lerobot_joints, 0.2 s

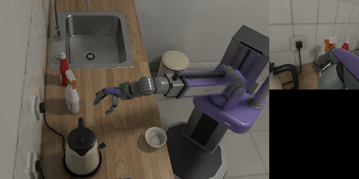R joints 30 108 48 -25 -57 74, 619 -379 1139, 59 -10 -80, 0 -99 13, 52, tips 15 14 122, 21 81 123, 4 81 123, -12 82 120, -27 83 106. Torso joints 617. Camera 1216 102 2245, -55 -30 -78, -60 79 11
{"j1.pos": 29.7, "j2.pos": 107.6, "j3.pos": 47.9, "j4.pos": -25.2, "j5.pos": -56.9, "j6.pos": 74.2, "grip.pos": 56, "thumb_x.pos": 15.2, "thumb_y.pos": 13.9, "thumb_z.pos": 122.2, "index_x.pos": 21.2, "index_y.pos": 80.7, "index_z.pos": 123.1, "middle_x.pos": 4.0, "middle_y.pos": 81.2, "middle_z.pos": 122.8, "ring_x.pos": -12.4, "ring_y.pos": 82.1, "ring_z.pos": 119.8, "little_x.pos": -27.5, "little_y.pos": 82.8, "little_z.pos": 106.1, "t1.pos": 617.3}

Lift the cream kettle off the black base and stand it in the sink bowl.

{"j1.pos": 27.6, "j2.pos": 106.0, "j3.pos": 58.1, "j4.pos": -32.2, "j5.pos": -59.6, "j6.pos": 88.1, "grip.pos": 56, "thumb_x.pos": 15.2, "thumb_y.pos": 13.9, "thumb_z.pos": 122.2, "index_x.pos": 21.2, "index_y.pos": 80.9, "index_z.pos": 123.1, "middle_x.pos": 4.0, "middle_y.pos": 82.0, "middle_z.pos": 122.9, "ring_x.pos": -12.5, "ring_y.pos": 81.9, "ring_z.pos": 119.8, "little_x.pos": -27.2, "little_y.pos": 83.4, "little_z.pos": 106.4, "t1.pos": 617.3}
